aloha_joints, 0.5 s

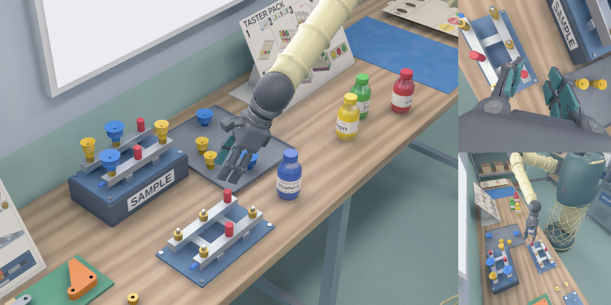R joints 112 10 59 96 86 46 58, 791 181 940, 38 23 -89, 53 -85 1, 48. Torso joints 624. Camera 267 1372 1996, 32 -72 -61, -92 -40 0
[1.958, 0.180, 1.038, 1.679, 1.499, 0.806, 1.012, 0.43, 0.624]

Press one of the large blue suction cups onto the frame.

[1.992, 0.345, 0.954, 1.800, 1.404, 0.786, 1.122, 0.60, 0.624]
